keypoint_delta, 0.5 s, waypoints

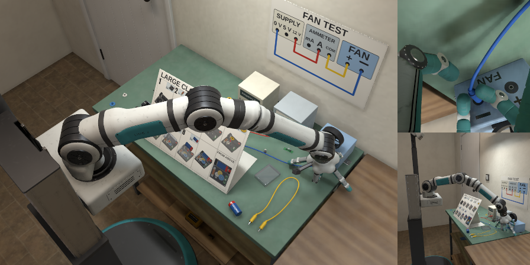R 369 1220 788, 24 93 28, 51 -37 78, 29, tips 0 -23 133, 111 -36 130, 13 19 133, -13 18 132, -109 -35 133. Base. Camera 2051, -5 78 62, 100 6 0

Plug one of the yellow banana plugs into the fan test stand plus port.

R499454506476502459477524454t500499500i502500499m499500500r501500500l499499498 B500500500
